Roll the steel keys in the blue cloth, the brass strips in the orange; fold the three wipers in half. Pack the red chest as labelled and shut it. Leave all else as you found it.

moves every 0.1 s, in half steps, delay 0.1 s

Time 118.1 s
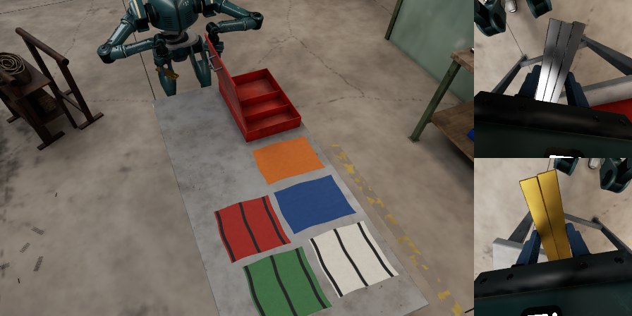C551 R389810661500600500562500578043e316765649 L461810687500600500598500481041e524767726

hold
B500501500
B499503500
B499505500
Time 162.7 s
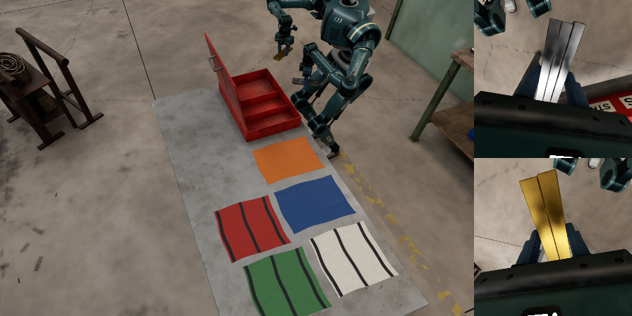C551 R567810701500600500577500437043e556766775 L592811629500600500480500402041e630767566

B500507500
B500508500
B500509500
B500510500
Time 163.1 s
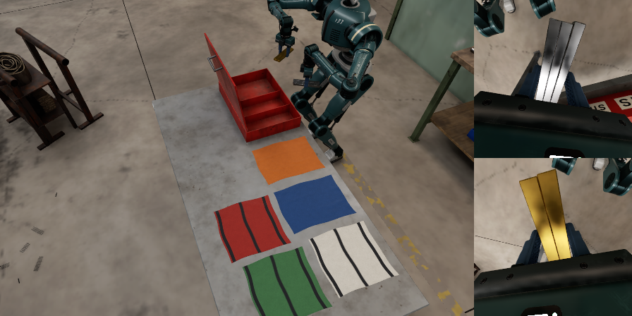C551 R568810698500600500577500437043e557766772 L593811626500600500480500402041e631767563

B501510500
B501510499
B501510499
B500509500
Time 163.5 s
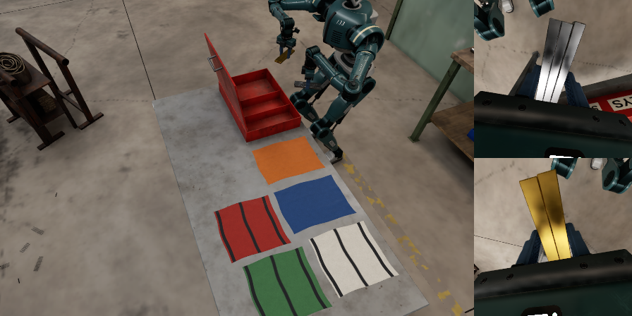C551 R569810694500600500577500437043e558766768 L594811622500600500480500402041e632767558

B500509500
B500508500
B500506500
B500505500
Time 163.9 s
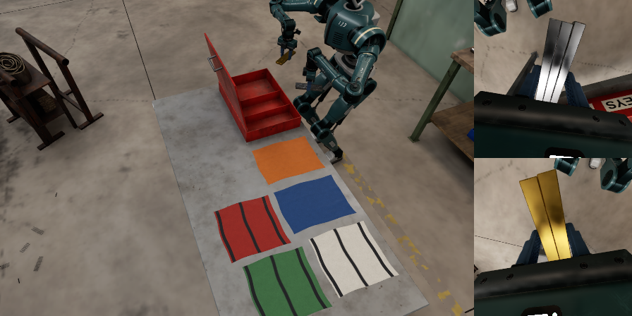C551 R570810690500600500577500437043e559766764 L595811618500600500480500402041e634767555

B500504500
hold
hold
B500501500
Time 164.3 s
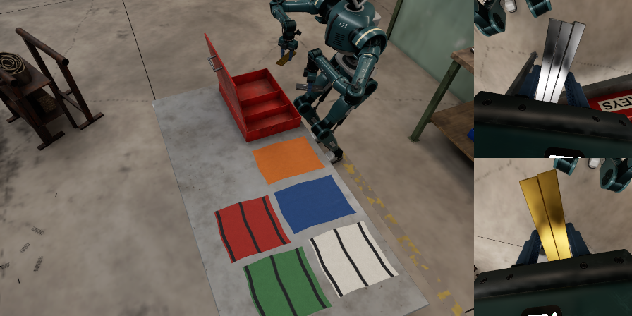C551 R571810689500600500577500437043e560766763 L596811617500600500480500402041e634767554

B501503500
B501505500
B500506500
B500507500
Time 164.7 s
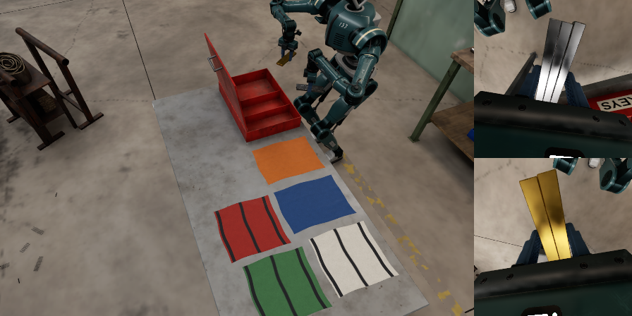C551 R571810688500600500577500437043e560766762 L596811616500600500480500402041e634767552

B500508500
B500509500
B500509500
B501510499
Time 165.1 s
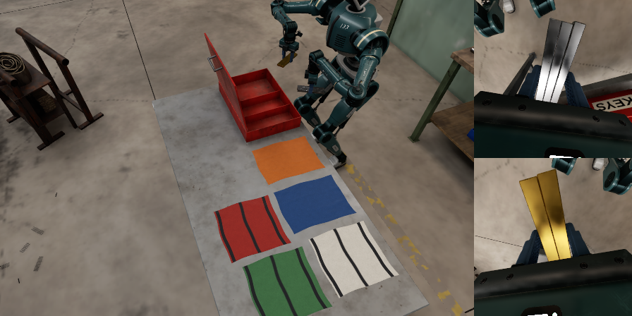C551 R572810684500600500577500437043e561766758 L598811612500600500480500402041e636767549

B501510499
B501510500
B500509500
B500509500
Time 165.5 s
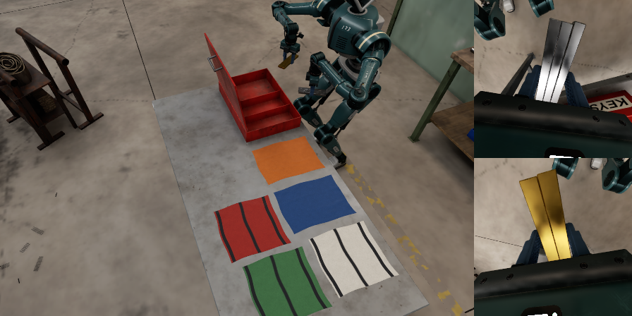C551 R574810680500600500577500436043e563766754 L599811608500600500480500402041e637767544

B500508500
B500507500
B500505500
B500504500
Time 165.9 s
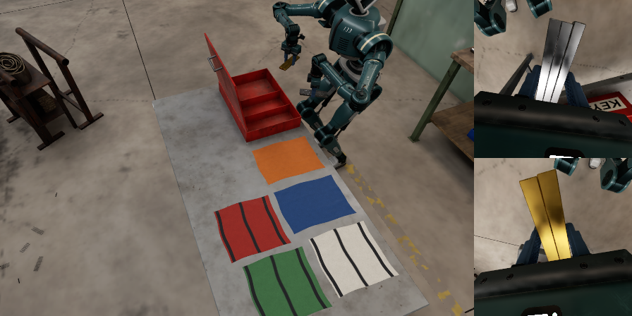C551 R575810677500600500577500436043e564766751 L600811605500600500480500402041e638767541

B500503500
hold
hold
B501502500
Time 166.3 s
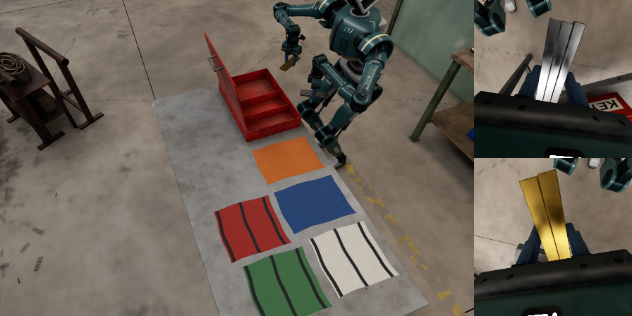C551 R575810676500600500577500436043e564766750 L600811604500600500480500402041e638767541

B501504500
B500506500
B500507500
B500508500
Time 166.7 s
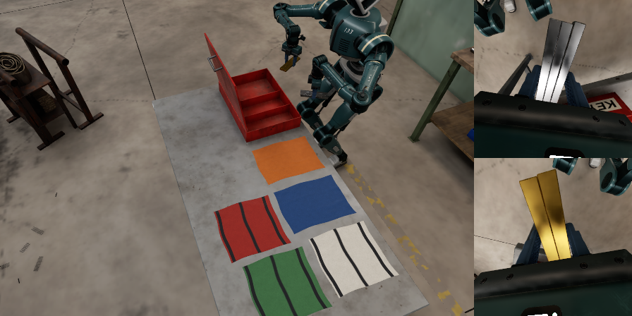C551 R575810674500600500577500436043e565766748 L600811602500600500480500402041e638767539

B500508500
B500509500
B501510500
B501510499
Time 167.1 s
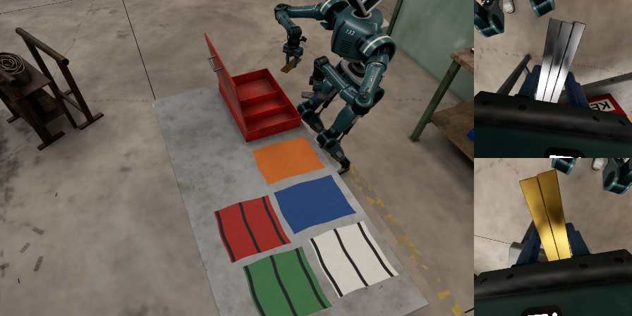C551 R577810671500600500577500436043e566766744 L602811599500600500480500402041e640767535

B501510499
B500510500
B500509500
B500508500
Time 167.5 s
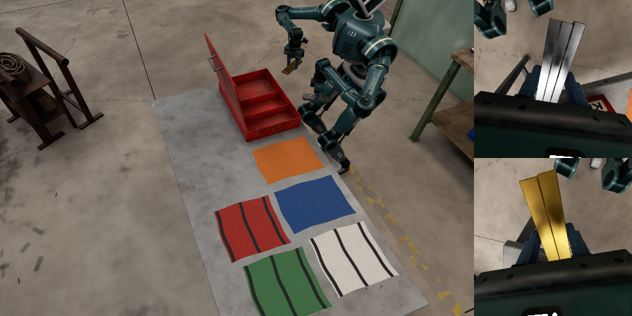C551 R578810667500600500577500436043e567766740 L603811594500600500480500402041e641767531

B500507500
B500505500
B500504500
hold
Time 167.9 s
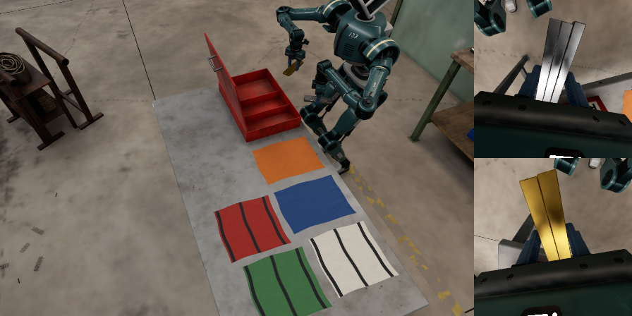C551 R579810664500600500577500436043e568766738 L604811591500600500480500402041e642767528

hold
B501501500
B501503500
B500505500
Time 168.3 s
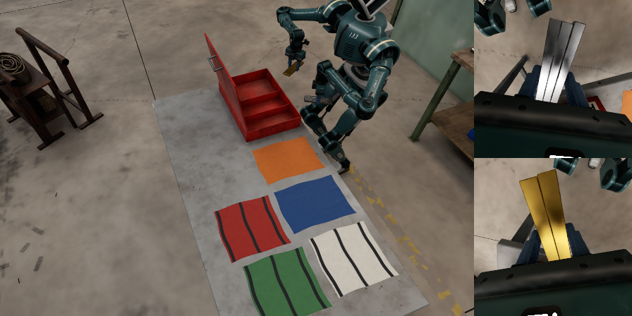C551 R579810663500600500577500436043e568766737 L604811591500600500480500402041e641767528

B500506500
B500507500
B500509500
B500510500
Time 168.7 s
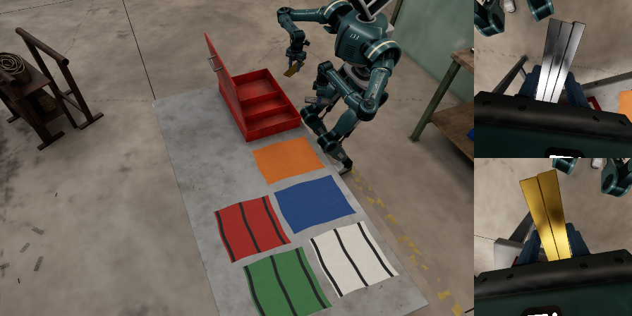C551 R580810660500600500577500436043e569766734 L605811588500600500480500402041e643767525

B501510500
B501509500
B500509499
B500509499
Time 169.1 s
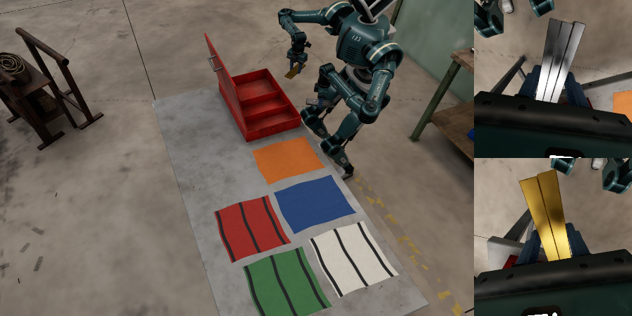C551 R581810656500600500577500436043e570766730 L606811584500600500480500402041e644767520

B500508500
B500507500
B500505500
B501504500
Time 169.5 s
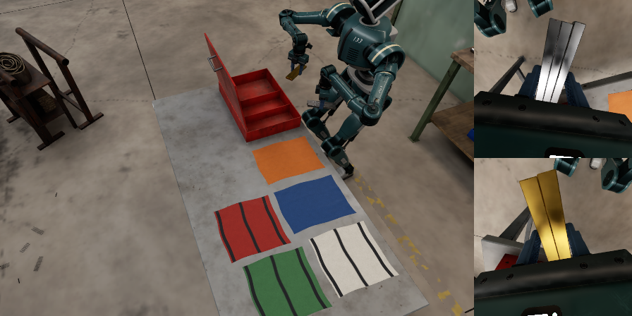C551 R582810653500600500577500436043e571766727 L607811581500600500480500402041e645767518

hold
hold
hold
R502500501 L502500501
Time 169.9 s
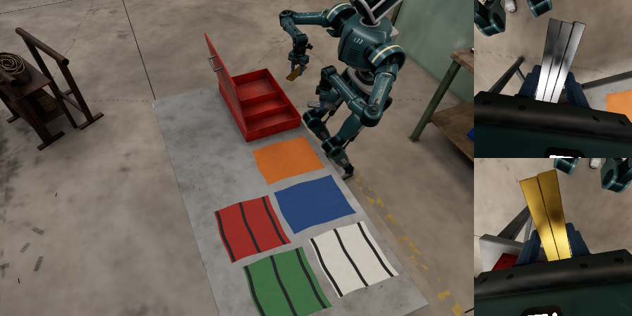C551 R582810653500600500577500436043e571766727 L607811580500600500480500402041e645767517

L500500500
hold
R500494500
hold
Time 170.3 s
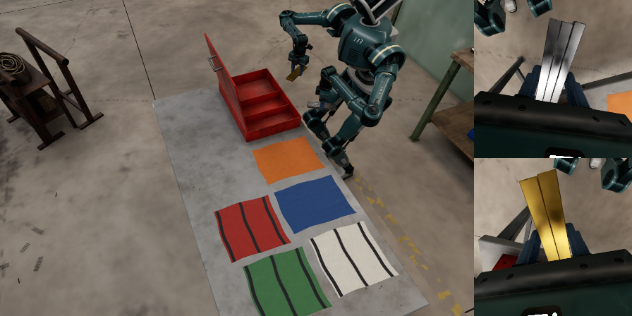C551 R582811653500600500577500436043e571766727 L607811580500600500480500402041e645768517

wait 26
E500508
E500528
E500549
E500556
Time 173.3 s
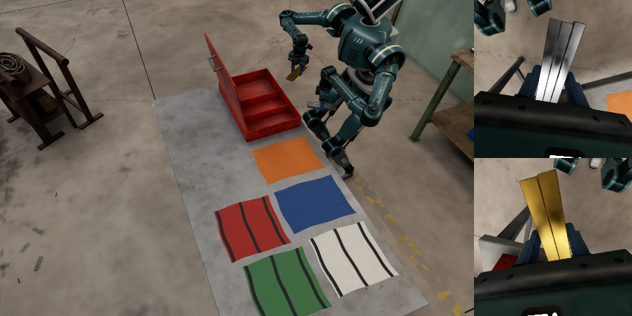C551 R582811653500600500577500436043e571766727 L607811580500600500480500402041e645767517

E500543
hold
hold
hold
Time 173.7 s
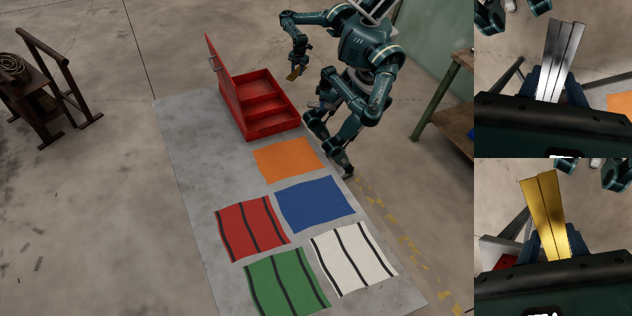C551 R582811653500600500577500436043e571766727 L607811580500600500480500402041e645767517

hold
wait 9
B500502500
B500503500
B501505500
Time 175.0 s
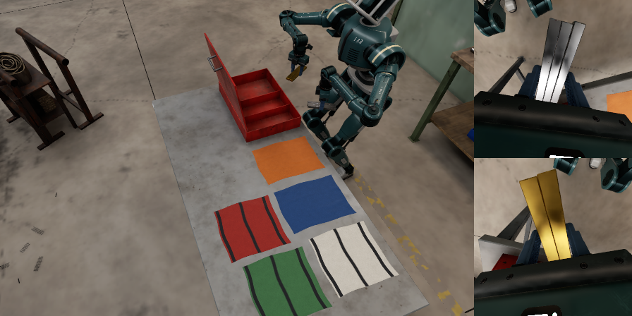C551 R582811652500600500577500436043e572766726 L607811580500600500480500402041e645767516

B501506500
B501507500
B501508500
B501509500
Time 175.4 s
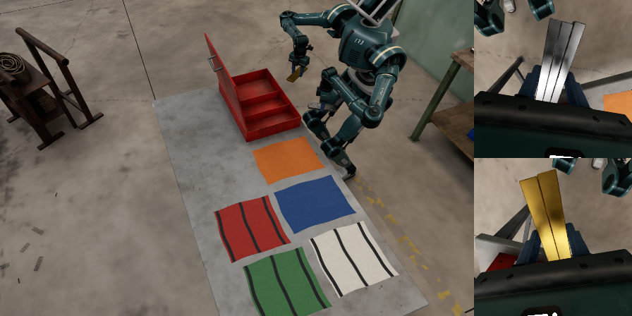C551 R583811649500600500577500436043e572766723 L608811577500600500480500402041e645767513

B501510500
B501510500
B501510500
B502509500
